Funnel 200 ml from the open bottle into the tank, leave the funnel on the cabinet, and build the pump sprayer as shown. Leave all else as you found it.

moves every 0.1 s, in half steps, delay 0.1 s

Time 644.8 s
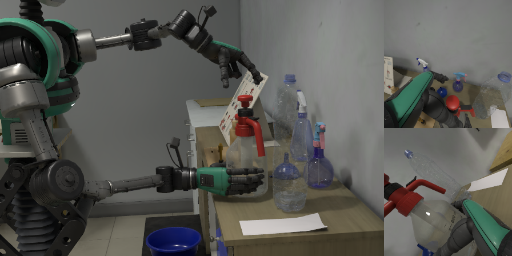C512 R532598578584500555555499416096t515481620i521610622m504608625r487606622l472605602e421583516 L532539582534585460421502438096t515512623i523395625m506394625r490460566l478461560e461507664

hold
hold
hold
hold
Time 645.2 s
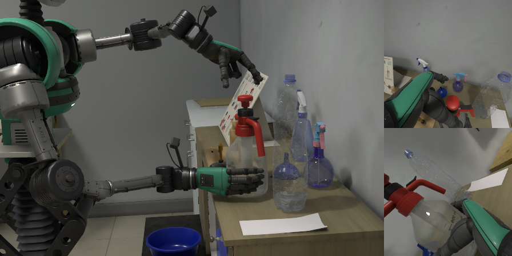C512 R532598578584500555555499416096t515481620i521610622m504608625r487606622l472605602e421583516 L532539582534585460421502438096t515512623i523395625m506394625r490460566l478461560e461507664

hold
hold
hold
hold
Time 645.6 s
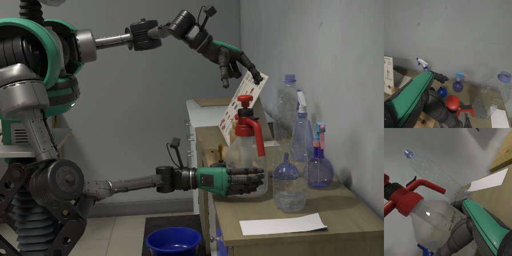C512 R532598578584500555555499416096t515481620i521610622m504608625r487606622l472605602e421583516 L532539582534585460421502438096t515512623i523395625m506394625r490460566l478461560e461507664

hold
hold
hold
hold
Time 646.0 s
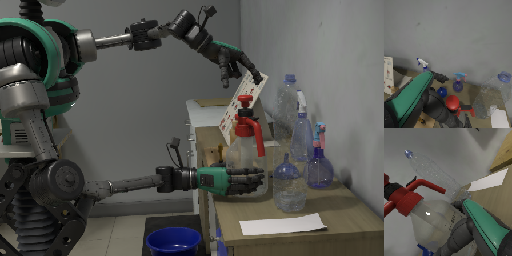C512 R532598578584500555555499416096t515481620i521610622m504608625r487606622l472605602e421583516 L532539582534585460421502438096t515512623i523395625m506394625r490460566l478461560e461507664

hold
hold
hold
hold
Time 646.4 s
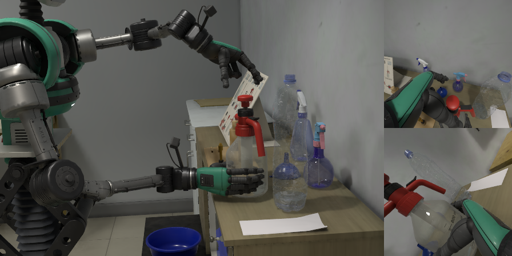C512 R532598578584500555555499416096t515481620i521610622m504608625r487606622l472605602e421583516 L532539582534585460421502438096t515512623i523395625m506394625r490460566l478461560e461507664

hold
hold
hold
hold
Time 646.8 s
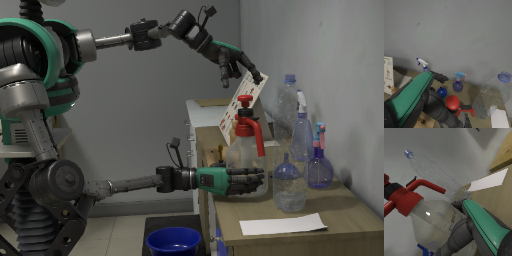C512 R532598578584500555555499416096t515481620i521610622m504608625r487606622l472605602e421583516 L532539582534585460421502438096t515512623i523395625m506394625r490460566l478461560e461507664

hold
hold
hold
hold
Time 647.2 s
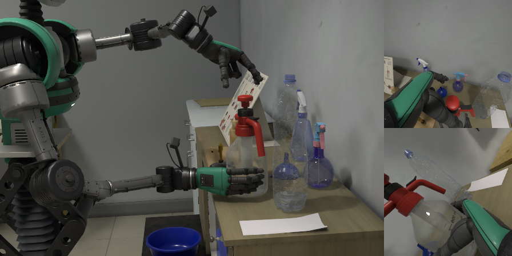C512 R532598578584500555555499416096t515481620i521610622m504608625r487606622l472605602e421583516 L532539582534585460421502438096t515512623i523395625m506394625r490460566l478461560e461507664

hold
hold
hold
hold
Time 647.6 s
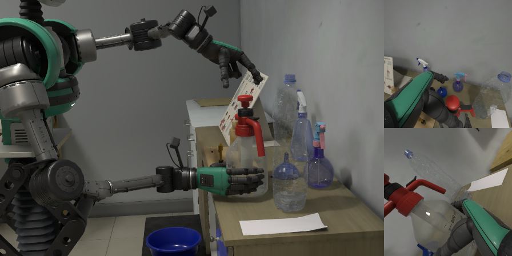C512 R532598578584500555555499416096t515481620i521610622m504608625r487606622l472605602e421583516 L532539582534585460421502438096t515512623i523395625m506394625r490460566l478461560e461507664

hold
hold
hold
hold
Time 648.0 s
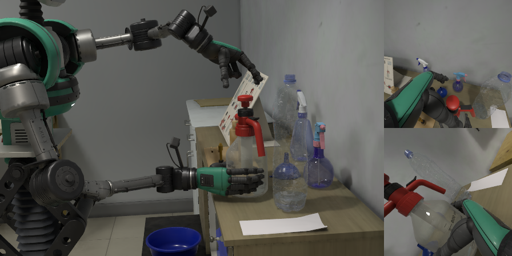C512 R532598578584500555555499416096t515481620i521610622m504608625r487606622l472605602e421583516 L532539582534585460421502438096t515512623i523395625m506394625r490460566l478461560e461507664

hold
hold
hold
hold
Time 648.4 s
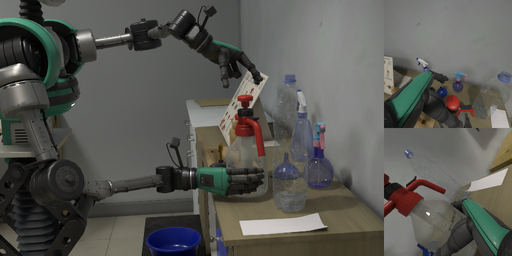C512 R532598578584500555555499416096t515481620i521610622m504608625r487606622l472605602e421583516 L532539582534585460421502438096t515512623i523395625m506394625r490460566l478461560e461507664

hold
hold
hold
hold
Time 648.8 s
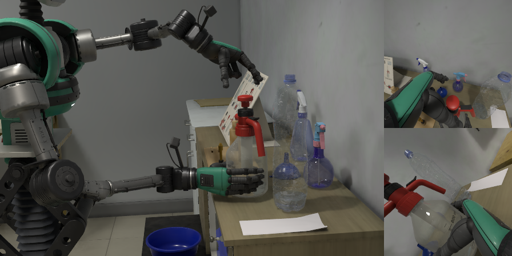C512 R532598578584500555555499416096t515481620i521610622m504608625r487606622l472605602e421583516 L532539582534585460421502438096t515512623i523395625m506394625r490460566l478461560e461507664

hold
hold
hold
Rt500502500i500499500 L491512516504512500500t500491502i500504501m500504501
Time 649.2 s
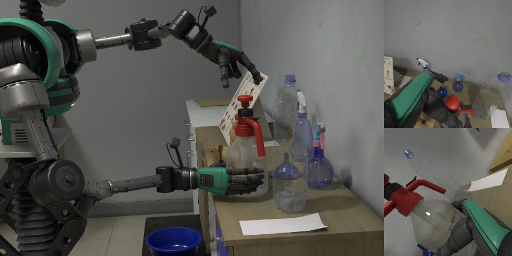C512 R532598578584500555555499416096t515481620i521610622m504608625r487606622l472605602e421583516 L532539582534585460421502438096t515512623i523395625m506394625r490460566l478461560e461507664

R496500498t500501500 L485528532510524498500t500486502i500509501m500510501e484504552
R478500487t500499500i500501500r500501500l500501500 L483538543514532498500t500484501i500511500m500513500
R457498475t500499499i500502499m500502499r500502499l500502499 L481540543514536498500t500488500m500511500
R435492462t500498499i500505498m500503499r500503499l500502498 L479542543514536498500t500490500i500508499m500511500
